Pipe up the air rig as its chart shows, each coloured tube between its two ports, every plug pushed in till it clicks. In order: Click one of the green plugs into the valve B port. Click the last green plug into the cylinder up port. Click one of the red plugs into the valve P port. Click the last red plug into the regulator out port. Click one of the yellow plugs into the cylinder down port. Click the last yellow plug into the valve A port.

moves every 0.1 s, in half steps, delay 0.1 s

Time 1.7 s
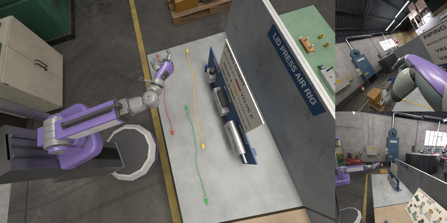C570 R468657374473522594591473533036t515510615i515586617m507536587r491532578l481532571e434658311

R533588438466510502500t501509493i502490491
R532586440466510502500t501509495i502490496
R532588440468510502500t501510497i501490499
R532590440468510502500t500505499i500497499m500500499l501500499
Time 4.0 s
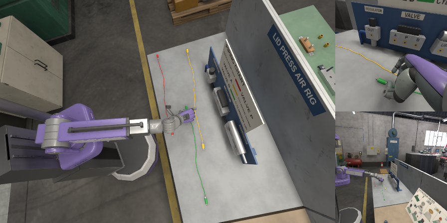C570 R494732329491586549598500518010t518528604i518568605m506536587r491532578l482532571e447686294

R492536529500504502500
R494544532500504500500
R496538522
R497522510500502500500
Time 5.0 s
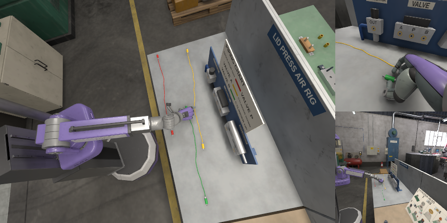C570 R493741335492586550599500516010t518528604i518568605m506536587r491532578l482532571e446693299

R500510500
R500508498
R498508498
R498508498
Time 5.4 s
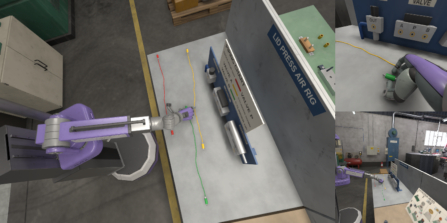C570 R493743335492586550599500516010t518528604i518568605m506536587r491532578l482532571e446695299

R498508500
R500498500
hold
hold
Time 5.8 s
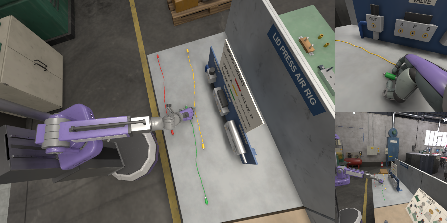C570 R493744335492586550599500516010t518528604i518568605m506536587r491532578l482532571e446696299

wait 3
R498502498t500502500i500499500
R498504498t500505500i500495500
R498506500
R498506500i500496500
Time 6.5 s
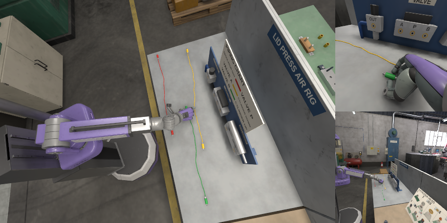C570 R493744335492586550599500516005t518531604i518565604m506536587r491532578l482532571e446696299

R498506500i501496500
Rt499501500i500496500
Rt499502500i500496500
Rt499503500i500500501
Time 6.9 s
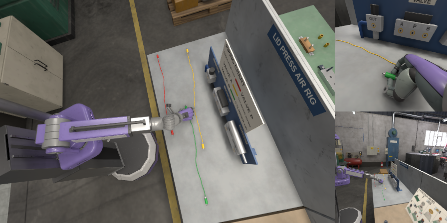C570 R493744335492586550599500516000t519533604i519560604m506536587r491532578l482532571e446696299

Rt499501500
Rt500506497i502493496m500499498r500499497l501500499
Rt501514493i503486491m500498496r500499496l501499496
Rt501519489i503482487m500498496r500499496l502499496
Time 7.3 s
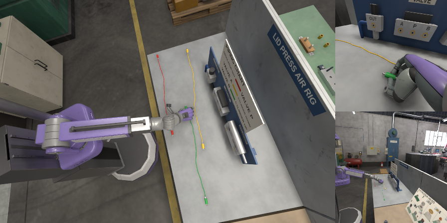C570 R493745335492587549599500516000t519535603i520559603m506536585r491531577l482532570e446696299

Rt501518490m500498496r500499496l502499496
Rt501520489i504482488m500498496r500499496l502500496
Rm500499496r500499496l501499496
R500498500t502523484i504480484m501499496r500499496l501499496
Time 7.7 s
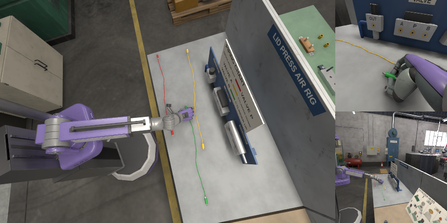C570 R493744335492586550599500516000t519536604i519558603m506533580r492530573l483531564e446696299

R500490500500504500500t502524483i505479483m501499496r500499496l501499496
R502474500500514500500t502524482m500499496r500499496
R502454498500526500500t502520485i504482487m500499496r500499496l500500498
R504450494500534500500t502516489i503486491m500499496r500500496l500500498
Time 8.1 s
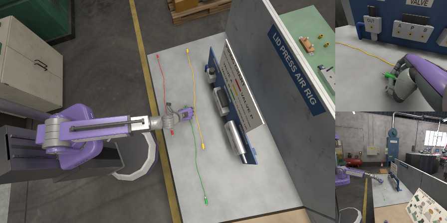C570 R494741335495587550600501509000t518536604i519557603m507532575r492529569l484530559e445694300

R511458491500540498500t501512491i502489493m500499496r500500496
R519470487500542498500t502515489i503486491m500500497r500500496l500501499
R525478486500540500500t502517487i503484488m500501498r500500496
R529484482500540500500t502520485i503482486
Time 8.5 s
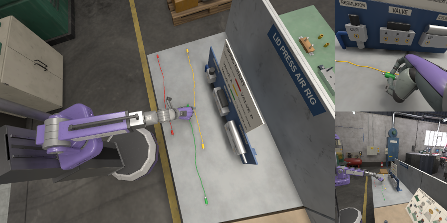C570 R497734333509587549598500482000t518536605i520558604m507531571r492528565l483530557e440687304

R532486480500542500500t502522483i504480485m500501499
R531488482500542500500t503524481i505479483
R531488482498542500500
R531486482498540498500
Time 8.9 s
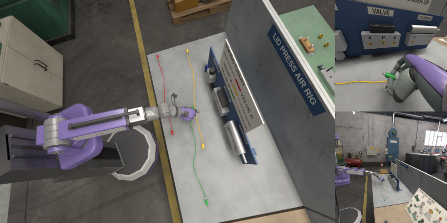C570 R504731329522587545589501455000t518536605i519558603m507532569r492528564l483531556e442685309

R532486480500540498500
R532488480500542500500
R531488482500542500500
R531486484500542500500
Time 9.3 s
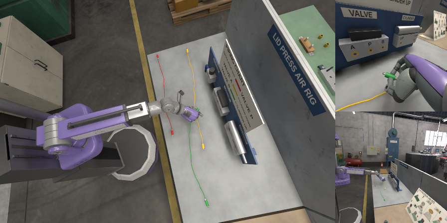C570 R511729326534587537573500432000t518536605i519558603m507532569r492528564l483531556e447683315

R531486482500540500500
R531486484498540500500
R533488482498540500500t503520483i504482487l501500500
R537490485500542500500t503520484i504483488
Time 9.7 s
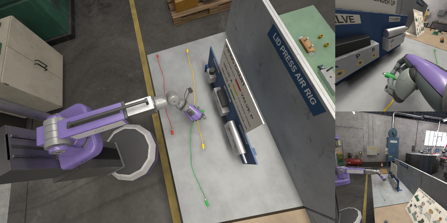C570 R518726322543587525551500414000t518536605i519558603m507532569r492528564l483531556e454681322

R545492487500542500500t503519485
R547494493500534500500t502515489i503487492
R544496499500524500500
R532498502500514500500t501511491i502490494
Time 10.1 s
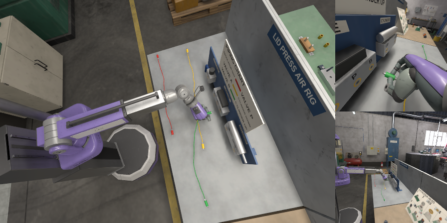C570 R527725319548587514527500404000t519536605i519558604m507532569r492528564l483531556e467680329

hold
hold
R498498498
hold
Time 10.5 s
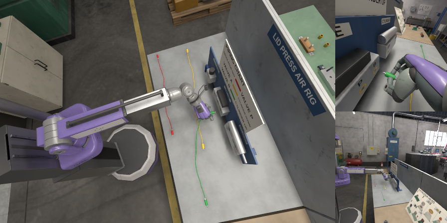C570 R530725320548587511523500403000t520537603i519559604m507532569r492528564l483531556e473680332

R502498498
R514498501497498510500
R524498504495496520500
R520498503497496518500
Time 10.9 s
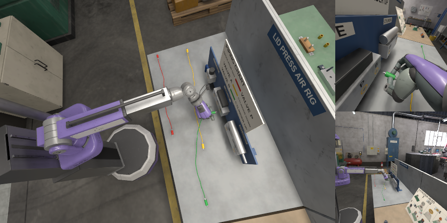C570 R532725320545589511524500403000t520537603i519559604m507532569r492528564l483531556e475680332

hold
hold
hold
hold
R500498498t499510493i502488493l500500501
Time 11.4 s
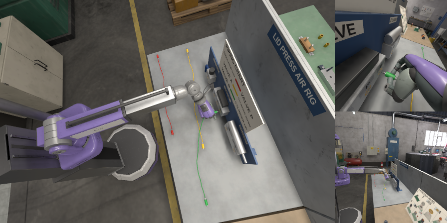C570 R534725320539591510525500403000t520537603i519559604m507532569r492528564l483531556e480678333

R502498500
R504498500500498500500
R506498500
R508498501
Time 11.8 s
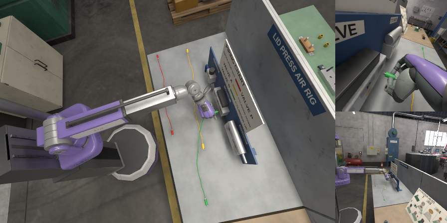C570 R534725321539591511525500403000t519536604i519559604m507532569r492528564l483530556e481678333

R508498501
R508498501
R508498501
R510498503
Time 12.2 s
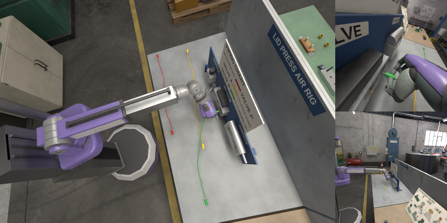C570 R536725321539592511526500403000t518536604i519559604m507532569r492528564l483530556e482678333

R512498503t501513491i503486491
R512500505t502515490i504484489
R514502505t502518488i504482487
R516502505t503520486i505480485
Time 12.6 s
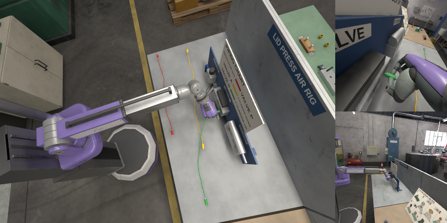C570 R537725321539591511525500403000t517537603i519559604m507532569r492528564l483530556e484678334

R514502505t503522484i505478483
R512502505t504523483i505478483
hold
Ri506478481
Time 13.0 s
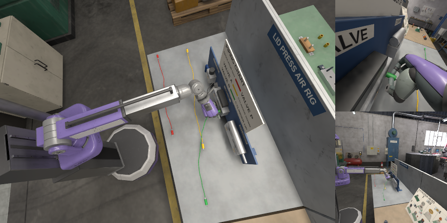C570 R538725322539591511525500403000t517537603i519559604m507532569r492528564l483530556e485679334

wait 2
R502502502
R494500500t503518489i504482487r500500499
Rt500507496i501493496r500500499
R498500500498500502500t499500499i500501500r499500500
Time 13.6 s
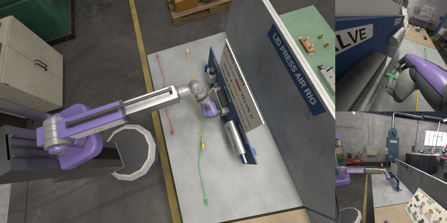C570 R538725321539591511526500403000t518537604i519559603m507532569r492528564l483530556e484678334

Rt499499499r499500500
Rr500500499
R498498500t499499500i500499500r501500500
R496496500t499497500i500502500
R488484497t499493501i499506501m500501505r500500503l500500503
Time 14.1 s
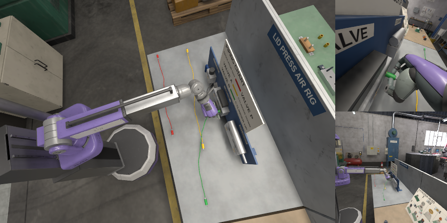C570 R538725322539592510526500403000t518535604i519561604m507532569r492528564l483530556e484678334

R474470494t500491501i499509501m500501510r499499505l500500508
R451456486t500495501i499506501m499501511r499501508l500500506
R431448483t500498500i499502501m499503510l500501509
R429452483i500499500m499503507r500501504
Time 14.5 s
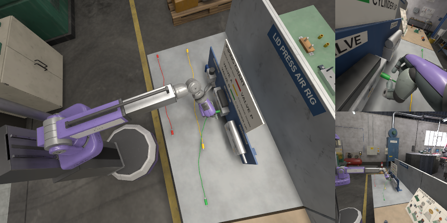C570 R533720321539592510526500403009t517527605i518569605m507533578r492528570l482530562e479674333

R439460486m500501503r500501503l500501505
R463478489m500501503r500501503l500502504
Rl500501502
R498498498r499501502l500501502
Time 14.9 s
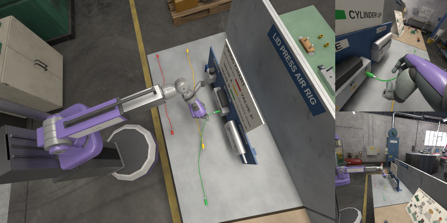C570 R521712318539592510526500403010t517527604i518569605m506535585r492530576l482531568e467667330

hold
hold
R497502480496494504500
R497506460487486509500
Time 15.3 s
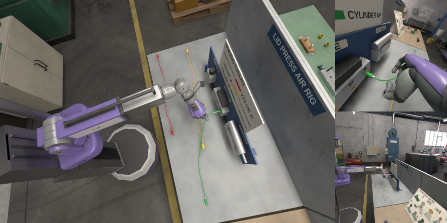C570 R521712318539592510526500403011t517527604i518569605m506536586r491531578l481532570e467667330

R496508438481480513500
R497510426477476514500
R496512419475474514500
R494512419473474516500
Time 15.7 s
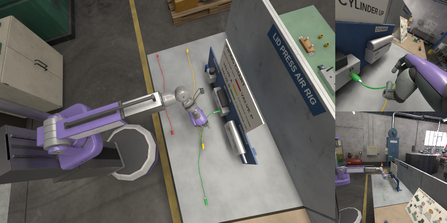C570 R520715304529596502541490409011t517527604i518569605m506536586r491531578l481532570e467669322

R494512421475474516500
R496512419475472516500
R496514419475472516500
R494514421473474516500
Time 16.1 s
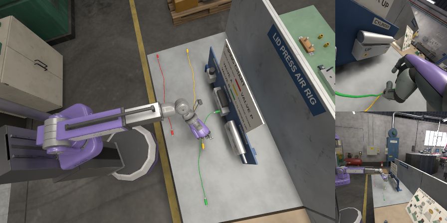C570 R519718288518598489559480422011t517527604i518569605m506536586r491531578l481532570e466672309

R494514421473474514500
R494512419473474514500
R496512421475474516500
R496514421475474516500
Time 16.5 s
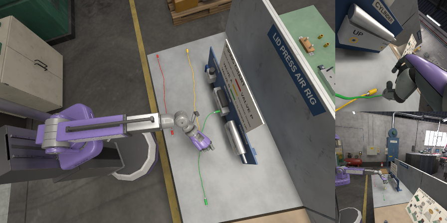C570 R518721271511596473575474439011t517527604i518569605m506536586r491531578l481532570e464676297

R494514421475474516500
R492514419473472516500
R494514421473474514500
R494516421473474514500
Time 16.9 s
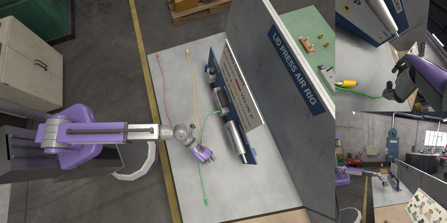C570 R517724254507590458588475460011t517527604i518569605m506536586r491531578l481532570e463680285

R493516423475474516500
R492514421475472516500
R492514421475472516500
R492514421475474514500
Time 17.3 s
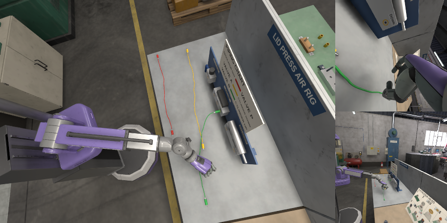C570 R516727238506582443596480482011t517527604i518569605m506536586r491531578l481532570e460685272

R494516421475474514500
R494516421473474516500
R494520421473474516500
R493524423475474516500
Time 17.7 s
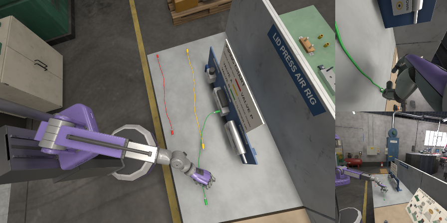C570 R515730221509571430599490503011t517527604i518569605m506536586r491531578l481532570e458689259

R495528433479478513500
R496526450483482509500
R498518472490490505500
R499506490
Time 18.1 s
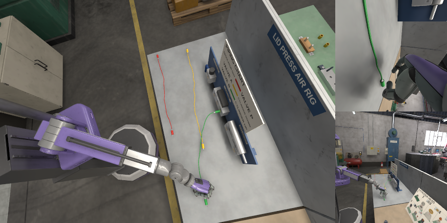C570 R514735209515562423598499518011t517527604i518569605m506536586r491531578l481532570e457695248

hold
hold
hold
R501502488
R504506476
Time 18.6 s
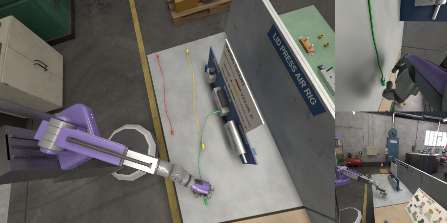C570 R514736208515561422598500519011t517527604i518569605m506536586r491531578l481532570e457696246

R507514462
R507518458
R506522468
R501522482
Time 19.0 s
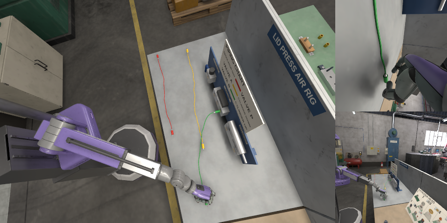C570 R516739200515562423598500518011t517527604i518569605m506536586r491531578l481532570e458698241

R500520494
R500514498t501502500i500498500
R500508500t501505500i501495500
R498504500
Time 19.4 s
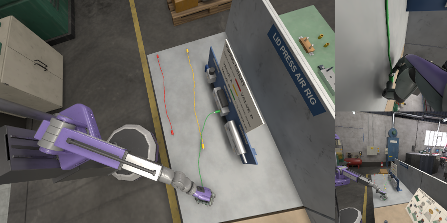C570 R516743199515561422598500519009t517528604i518568605m506536586r491531578l481532570e459702239

R498504500i501495499
Rt500502500i500495499
Rt500502500
R498504500500502502500t501502500i501495499
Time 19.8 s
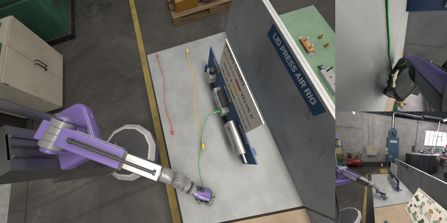C570 R516743199515561423598499519003t517532604i518564605m506536586r491531578l481532570e459702238

Rt501503500i501495499
R498506500500500502500i501495499
Rt500503500i501495499
hold
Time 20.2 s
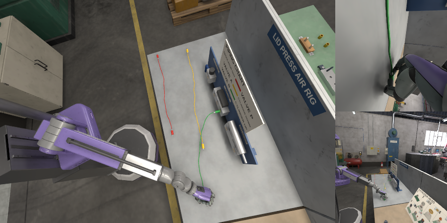C570 R516743199514562423598500518000t517535604i518562605m506536586r491531578l481532570e459702239

Ri501495499
Rt501504497i501493496m500500499r500500498l501500499
Rt502510493i503487492m500498496r501499496l501499496
Rt502515490i504483488l502499496
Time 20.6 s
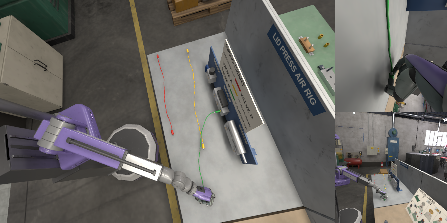C570 R516743199515562423598500518000t517536604i518561604m506536586r491531577l482532569e459702239

Ri503484490m500498496r500499496l502500496
R498504500t502515491m500498496r500499496l502500496
R498500500t503521486i504480487m500499496r500499496l501499496
R498492500500498500500t504522484i504479485m500499496r500499496l501499496
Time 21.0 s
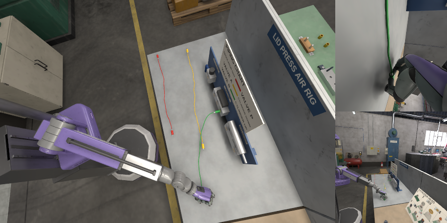C570 R516743199514562423598500518000t517537603i520560603m506533580r492530573l483531563e459702238

R498476506500492500500t504523483i504478484m501499496r500499496l500499496
R501452516500482500500t504522483i504479484m501499496r500499496
R502444532500472500500t503519487i503483489m500499496r500499496l500500497
R504456552500466500500t502514490i502487492m500499496r500500496l501500497
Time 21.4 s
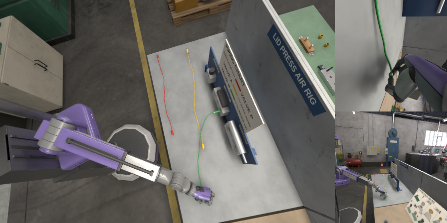C570 R517737201521562424596500526000t517537604i519559603m507532575r492528568l483530559e458698238

R507470567500462500500t502515490i502486492m500500496r500500496
R509482577500460500500t503517488i503484490l500501499
R510486581500460500500t504519486i503482487m500501498r500500497
R510488583502460500500t504522484i504480485r500501498
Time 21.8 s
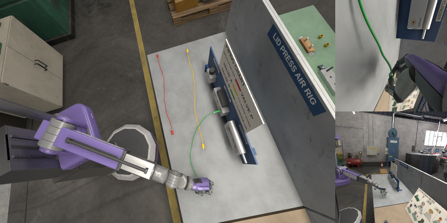C570 R519731215539562432586501551000t517537604i519559604m507532571r492528565l483531556e453692241

R512488583502460500500t504524481i505478483
R512488583502460500500l501500501
R512490583500460500500
R512490585502460498500
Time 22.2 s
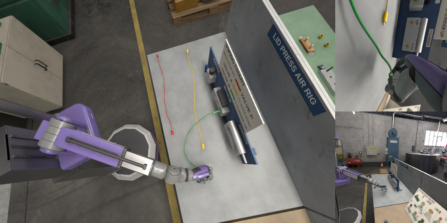C570 R522729232556562445570501572000t517537604i519559604m507532570r492529564l483531556e452690245

R512490583502458500500
R512490581502458500500
R512490583500460500500
R512492583502460500500
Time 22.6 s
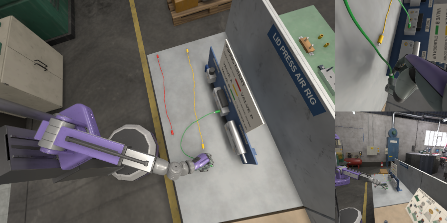C570 R525727249569562463547500588000t517537604i519559604m507532570r492529564l483531556e455688249

R512490583502460500500
R512490581502460500500
R512490581500460500500
R514490581500458500500
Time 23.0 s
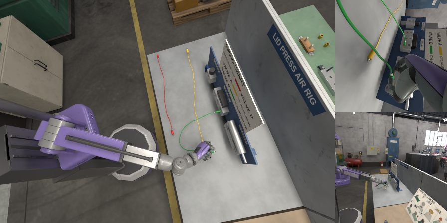C570 R528725267577562483522500598000t517537604i519559604m507532570r492529564l483531556e460687253

R516490581502458502500
R518492580502460502500
R527494576502462500500
R543496569500466500500
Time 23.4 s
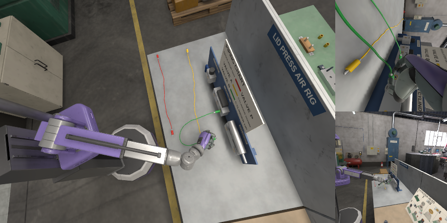C570 R531723284578562505494500600000t517537604i519559604m507532570r492529564l483531556e470685258

R550498552500474500500
R544500531500484500500
R527500514t505524480i505479484l500500501
R512500505t504521483i504482487m500500499
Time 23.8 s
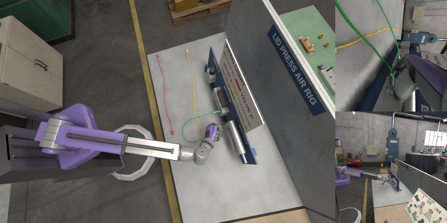C570 R541723294577562517478500598000t517537604i519559604m507532570r492529564l483531556e485686262

Rt503517487i503485491r499500498l500500499
Rt502513490i502490495
Rt502512491i502491496
Rl501500501
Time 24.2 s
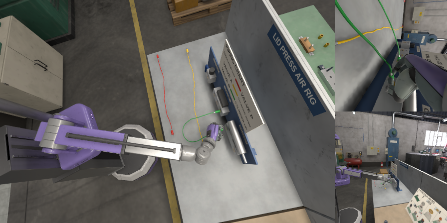C570 R542723294577562517478500598000t518537604i519560604m507532569r492529563l483531555e487686262

hold
Ri501489494l501500502
R500496500
R502496500500502500500
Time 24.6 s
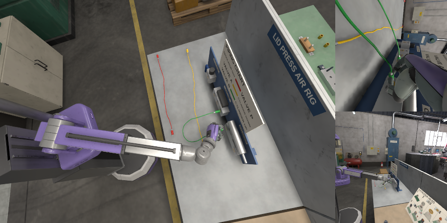C570 R542723294577562517478500598000t519537604i519560605m507532569r492529563l483531555e487686262

R506496500500504500500
R508496501500506500500
R510496501
R510496503
